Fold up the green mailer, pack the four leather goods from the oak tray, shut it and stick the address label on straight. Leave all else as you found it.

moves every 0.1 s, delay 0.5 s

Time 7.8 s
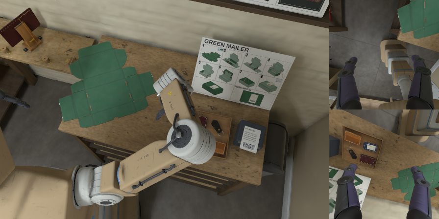C566 R508732344500600500400500495126t500426646i500574647e512644291 L340731355500600500600500505126t500575646i500426647e295653328

R513516518513513510500 L511513515502473488500t500494500i500511500e489517504
R512518520513514510500 L511513515501473487500t500495500i500511500e489520505
R510521521513514511500 L511512515500473487500t500494500i500511500
R508523522513514511500 L511511514500474488500t500493500i500511500
R504526524512514511500 L511512513499474488500t500492500i500511500
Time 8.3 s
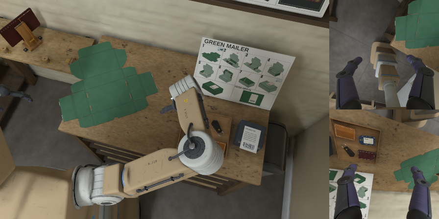C566 R514737351488598517401486510126t500426646i500574647e521655285 L346736361512599505592487537102t500560647i500441647e293655328

R501528526512514511500 L511512513498474487500t500492500i500510500
R497529528511513510500 L511511513497474487500t500492500i500505500
R493527529510512510500 L510511512496475487500t500492500i500503500
R488526529509510509500 L510511512496475487500t500493500
R485525530508509508500 L510511512496474487500t500499500i500507499
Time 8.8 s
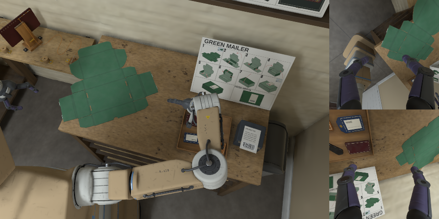C566 R519749364477588542411463528126t500426646i500574647e527675280 L352743370528595514560471575074t500550646i500459647e288666330

R480521531508508508500 L511510512495475486500t500491498i500519496
R477515531507508507500 L510510512494475486500t500496499i500505499
R474507531506506506500 L510510512494475487500t500498500i500494501
R471502532506505506500 L510511511494475487500i500489502
R469499531506504505500 L510510511494476486500
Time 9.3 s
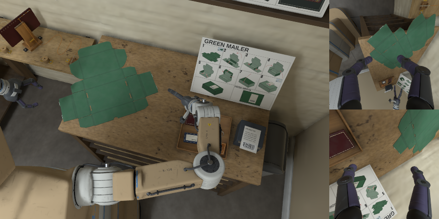C566 R516764380472575560426443537126t500426646i500574647e527694285 L359749377541588523513469594057t500539647i500465647e285677331

R468498529506504504500 L510510511493476486500
R467498529506503503500 L510510511493475486500
R468499527505502502500 L510509510493476486500e506517501
R466498527505502502500 L510510511493476486500
R467497526505502502500 L510509511492477486500
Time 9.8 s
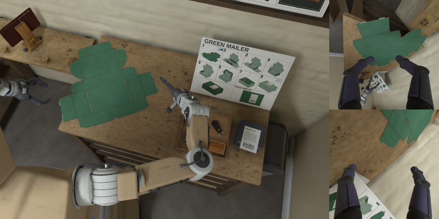C566 R503769398471565570437431537126t500426646i500574647e521711294 L365755384548581533464484592053t500536646i500466647e285688332

R465498526506501501500 L510509510492476486500
R464498526506500501500 L510509510492476486500
R465498525506500500500 L509509510493476486500
R464499524506500500500 L510509511492476485500
R463498524507500500500 L510509511492477486500
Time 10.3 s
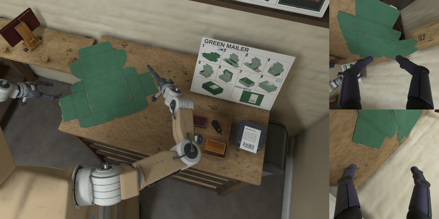C566 R486769414471557577442425533126t500426646i500574647e511721304 L371761391551575543428510568054t500536646i500465647e288698332

R463496523507500499500 L510509510493477486500
R463491522507500499500 L510509510493476485500
R467486519507499499500 L509508509493477486500
R479488511 L505504505495485491500
R492494503502500499500
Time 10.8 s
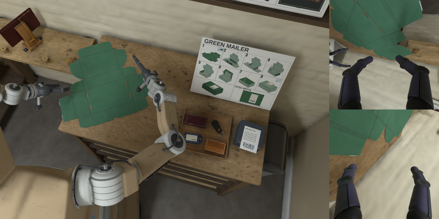C566 R468769428470548582443422524126t500426646i500574647e498727315 L377766397548570553412538529054t500536646i500465647e295709332

R499497498 L500498499
hold
hold
hold
hold
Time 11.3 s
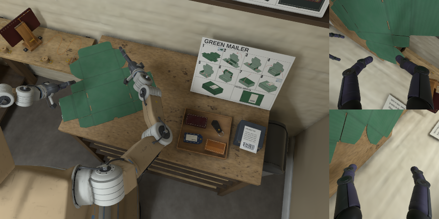C566 R455765437470541586441421517126t500426646i500574647e489729321 L380770402543567560417555498054t500536646i500465647e301716331

L498498498
R498496497 L498497497
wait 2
L499498499
hold
R498501500 L498502499
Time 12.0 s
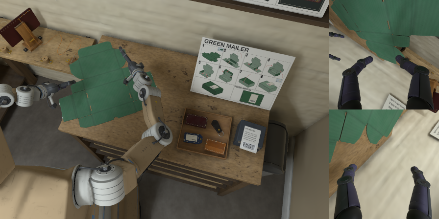C566 R455765436470541586441421517126t500426646i500574647e489729321 L380769401543567560417555498054t500536646i500465647e301716331

R497513503 L496516502
R496524505 L494531505
R496527506 L494535505e509512496
R497524504 L493534504e510511496
R498519502 L495528503501500500500
R498516499 L497522500
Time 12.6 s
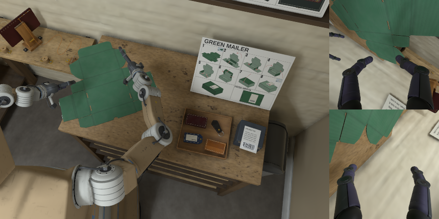C566 R455767437470541586441421517126t500426646i500574647e488729322 L380772402543567560416555498054t500536646i500465647e301717330

R499514498 L498517499
R500510496 L500513497
R502504490 L503506495500501500500
R505500482499500500500 L506501492500503500500
R508499475 L505498491500504500500
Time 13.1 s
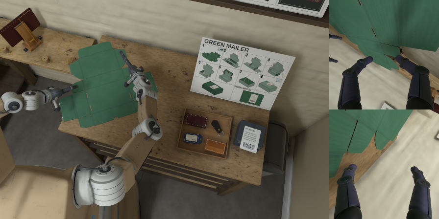C566 R454781440470541586441421517126t500426646i500574647e478730326 L377790405543567560416555499054t500536646i500465647e305723328

R509499471498500501500t500497499 L503499490499505501500
R510498467498499501500 L502499489499507501500
R510499465498499500500t500496499 L503498488499508501500
R511499461497499500500t500496498 L504498486499508500500
R511499458497499500500t500496498 L505499485499508500500
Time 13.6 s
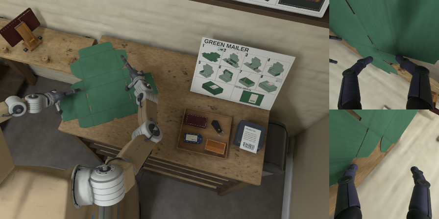C566 R456783433470542586441421517126t500428647i500574647e483733321 L380792402546567558416555502054t500536646i500465647e307725327

R511499457497498501500 L505500486499509501500
R511500457497498501500t500496498e528492471 L507499485498510501500
R511500457497498500500 L509500482498510501500
R510500457497499500500 L511501480498509500500t500494500
R510500456497499501500 L514502478497509500500t500491500
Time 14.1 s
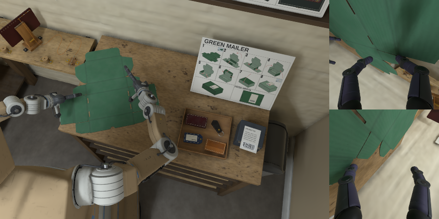C566 R461783417469545584441422520126t500426646i500574647e497736305 L381792397551569551416554511055t500537646i500465647e304724327

R510500456497499501500 L516503477497510499500t500487499
R510500455 L518504475496511499500t500483499
R509500455497499500500t500497499 L520504472495510498500t500478499
R508501456497498501500 L522505470494510497500t500473498
R508501455497498501500 L525505469494510496500t500467498
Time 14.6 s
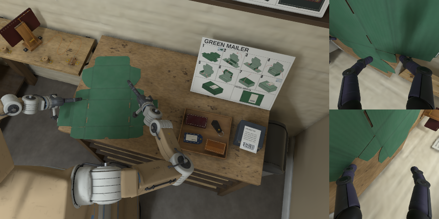C566 R466783396467549581441423523126t500426646i500574647e511731289 L383792392555571544417550524065t500547647i500465647e303721328

R508500455497499501500 L527506468493510496500t500461497
R508500455497499500500 L529506465492510495500t500454496e513502501
R500499511501500500500t500497499 L500498502500498499500t500454497i500493500e501501499
L501498501500498499500t500448496e501503499
Lt500453493
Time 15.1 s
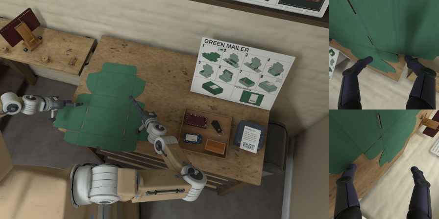C566 R470783372465553577440424525126t500426646i500574647e520720276 L385791386557574535419544539079t500561645i500465647e303719330

Rt500499500 Lt500505501
Lt500524505
Lt500525505i500499500
Lt500514501
hold
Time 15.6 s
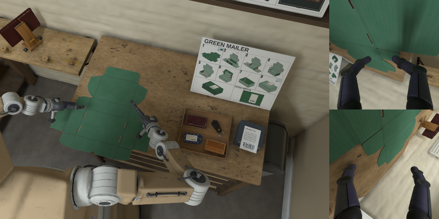C566 R471783372466553578440424525126t500426646i500574647e521719275 L387791384555576534419540542039t500516641i500459647e305718331

R498500496500497499500t500512500i500488500 L498497500t500495500i500505500
R497500493498492496500t500513500 L497495500499502499500t500495500
R496499492497489493500t500511499i500490499 L495494501498503498500t500495500i500505500
R496499491497488491500t500507499i500490499 L495494501498503498500t500497500i500504500
R496499491497487490500t500506500i500489500 L495494501498502498500t500491499i500514498
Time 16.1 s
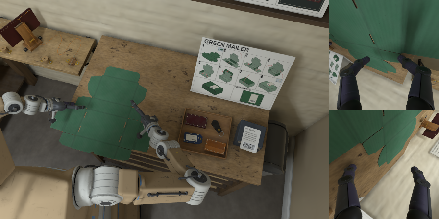C566 R471783373466553577440424525126t500425646i500574647e521719275 L387791384556575533419542541067t500542646i500458647e304718330

R496499490497487490500t500506500i500488500 L496493501498503498500t500497500i500505499
R496499490496487491500t500506500i500488500 L496493501498503498500t500502500i500498500
R496499491496487491500t500507500i500488500 L496493501498503498500
R496499492496487491500t500508500i500488500 L495494501498502498500
R496499491497487491500t500508500i500495500 L495494501498502498500
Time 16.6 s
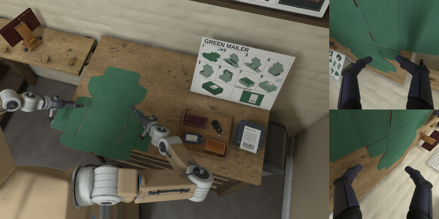C566 R469784369460561568427434517097t500441646i500555646e523714278 L385789385559575529422546542050t500534646i500467646e303716331

R497499493497490493500t500508500i500495500 L496495500499502499500
R499498495498495496500t500508500
Rt500509500i500497500
Rt500503500i500493499
Rt500512498i500479495
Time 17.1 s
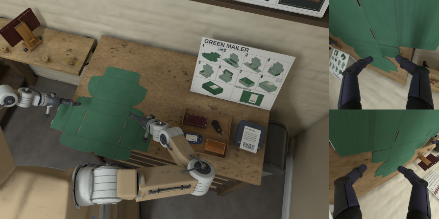C566 R467785364457573553414448501068t500454646i500539647e524711282 L383786386563574523426550544053t500535646i500465646e303714332

Rt500504499i500495499
R499499500t500500501i500507501
R498499500t500496501
hold
hold
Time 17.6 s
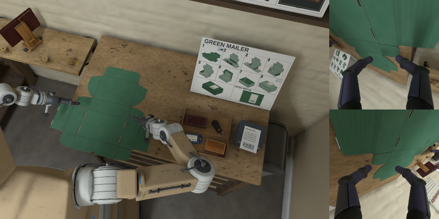C566 R467784364457574551413450499047t500464646i500528645e524710283 L383786386564574523426550545053t500535646i500465646e303714332

hold
hold
R499499499 L498499499
R497499500 L496499499 B500499498
R494498502500499500500 L493499498500499500500 B500498495
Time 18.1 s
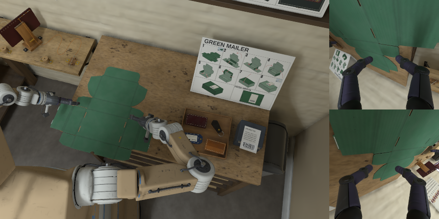C566 R467785364457574551413450500054t500464646i500535646e523711284 L383786386564574523426550545053t500535646i500465646e303714332

R491498503500498500500 L490498498 B500498493
R489499504500498500500 L487498498500498500500 B500497491
R486499505500498499500 L484498498500497500500 B500496488
R484498507500497500500 L482499498500497500500 B499495486
R483498508500497500500 L481499498500497500500 B499494484
R480498508500496500500 L478499497500497500500 B499493482
R478498509500496500500 L475499498500496500500 B500493480
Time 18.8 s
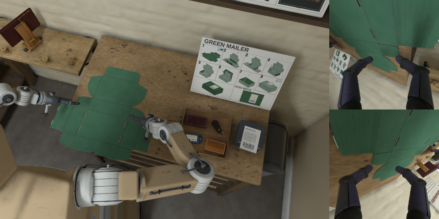C566 R466785364457574551413450499054t500464646i500535646e523714283 L383786386564574522426550545053t500535646i500465646e302714333

R477499510500496500500 L473499498500496499500 B500493479
R475498511500496500500 L472499498500496499500 B499492478
R474498511500495499500 L472499497500496500500 B499492477
R474498511501495499500 L471499496500495500500 B499492475
R474498512501495500500 L470498497500495500500 B499491475
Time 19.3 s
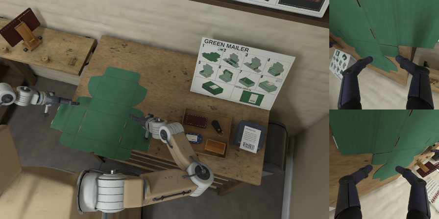C566 R467785364457574551413450499054t500464646i500535646e523720281 L383786386563574523426550545053t500535646i500465646e299714335

R474499512500495500500 L470498497500495500500 B499491475
R474499512500495500500 L470499497500495500500 B499491475
R473498512500495500500 L470500497500495500500 B499491475
R474498511500496500500 L472499498500496500500 B499492477
R475498511500496500500 L473498498500496500500e482494492 B499492477
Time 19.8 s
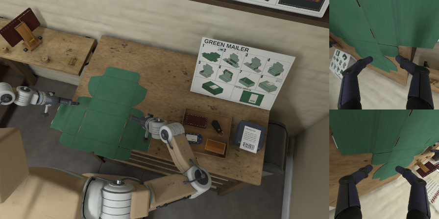C566 R466785364457574551413450499054t500464646i500535646e522727279 L383786386564574523426550545053t500535646i500465646e297715337

R477498510500496500500 L474498498500496499500 B499492478
R479498510500496500500 L476498498500496499500 B500493480
R481499509500497500500 L478499497500497500500 B500494482
R482498508500497500500 L479499498500497500500 B500494483
R485499506500497499500 L483499498500497500500 B499494485
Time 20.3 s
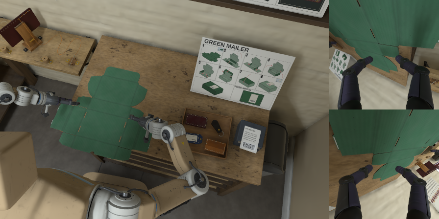C566 R466785364457574551413450499054t500464646i500535646e520731278 L383786386563574523426550545053t500535646i500465646e296713340

R487498506500497499500 L485499498 B499495487
R489498504500498500500 L488499498500498500500 B500497490
R492498503 L491499499 B500498492
R494499502500499500500 L493499499500499500500 B500498494
R497499500 L496498499
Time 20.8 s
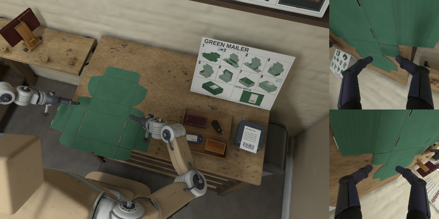C566 R467785364457575551413450500054t500464646i500535646e519732277 L383786387564574523426550545053t500535646i500465646e296711341

R499499499
hold
hold
hold
R500504499 L500503499
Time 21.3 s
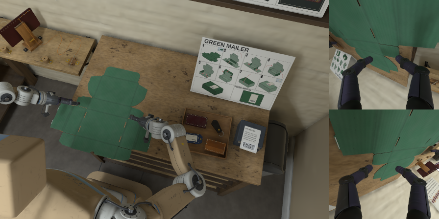C566 R467785364457575551413450500054t500464646i500535646e518732277 L383786386564574522426550545053t500535646i500465646e297711341

R500510498 L500507498
R500513498 L501510498500499501500
R500512498 L501510498
R500512499 L500510498
R499511498 L500508498
R499506496 L502505496
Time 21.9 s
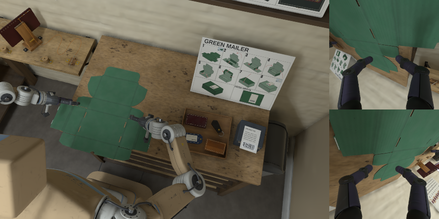C566 R467788364457575551413450500054t500464646i500535646e517733277 L383788387564574522426550545053t500535646i500465646e297712341

R499502493 L504501494
R501501491 L505500492
R504501491t500498501 L506500492
R508500489t500496501 L509500490t500502501
R512500485500501500500 L512500487
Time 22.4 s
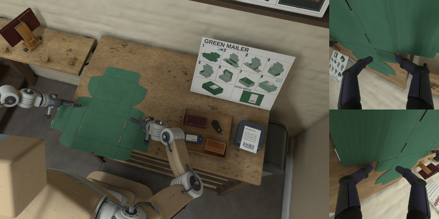C566 R466793364457574551413450500053t500466646i500535646e516735276 L383792386563574523426550545053t500535646i500465646e299714341

R514500483t500495501 L514500484499501500500
R515500482500501501500t500495501 L515501483t500502501
R514501482t500494501 L515501484499501500500
R513501482499501500500 L515501485
R512501485499501500500t500494501 L513501486499501500500
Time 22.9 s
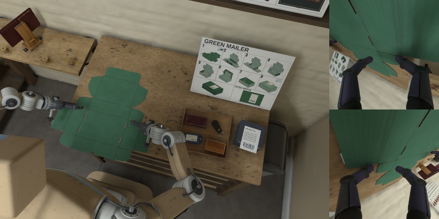C566 R469793359458574552413451500051t500467646i500535646e519735272 L387792383563574523425549545053t500535646i500465646e299715341

R510501488t500493500 L510501488
R506501492 L506501492499501499500t500502500
hold
Rt500493501
hold
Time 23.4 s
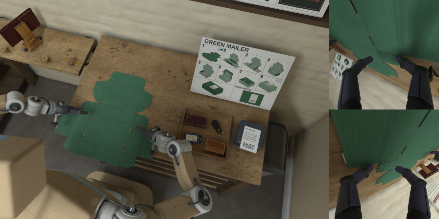C566 R476793351458574553413450501052t500466646i500535646e524734263 L394792375563575522426549546054t500536646i500465646e302717342

R499499498t500502501i500495500 L500500499
R495489500499501501500t500510501i500488501 L497493505
R487479502499502503500t500511500 L494486513498499499500
R474480496498505506500t500505499i500494499 L495485520495498496500
R462489486497508509500t500515495i500478492 L498488522491496493500t500499500
R456496480497509511500t500506498i500491497 L500492524488495490500
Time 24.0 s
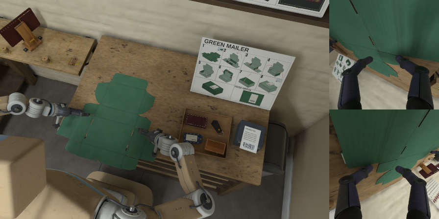C566 R477792350459574553413451501052t500465646i500534646e525733262 L395792374563574521426550546053t500535646i500465646e302718342

R454499478497508512500t500512496i500483494 L502494526486494489500
R455500479496508512500t500494503i500509504 L503496526485493489500
R457499480496509511500 L504497523486494490500
R457499479497509511500 L503497522487494490500
R455499478497509512500 L503497522487494489500
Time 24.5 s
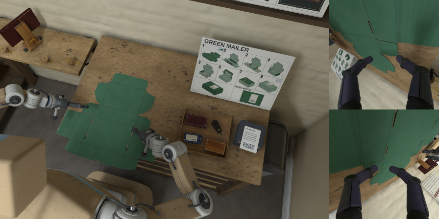C566 R462786346455571554420441512013t500483643i500513643e522737260 L394787384569571516429561536055t500537646i500465646e303715344

R456500478497508511500 L503497521487493490500
R458499480497508511500i500501500 L504497520487494491500
R474499487498505507500 L502497513492496494500
R490499494 L501498505
hold
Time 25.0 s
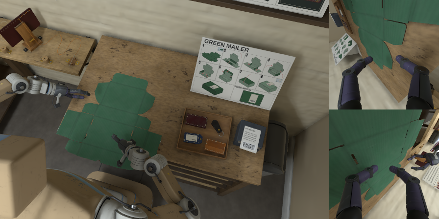C566 R439786336450565557437427528027t500477646i500521646e511747253 L396786397580560507440579510054t500536646i500465646e314717348

hold
hold
hold
R501499498 L501498498
R502500498 L502498497
